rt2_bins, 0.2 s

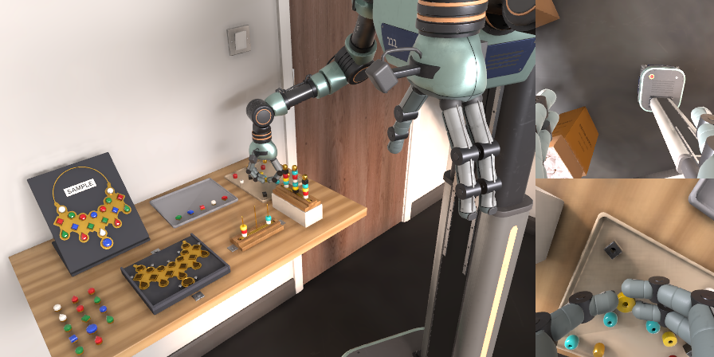R 328 -442 34, 0 0 -100, 78 -62 0, 7, tips 0 -14 130, 12 6 130, -12 14 131. L 349 384 496, 0 0 -100, 0 -100 0, 126, tips 0 75 145, 12 -74 147, -12 -74 147. Base. Camera 630 745 739, -22 -84 -49, -95 29 -8

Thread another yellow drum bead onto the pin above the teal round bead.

0 147 142 150 129 129 127 255 128 128 128 128 128 128 128 128 128 128 128 128 128 128 128 0 128 128 128 128 128 128 128 128 128 128 128 128
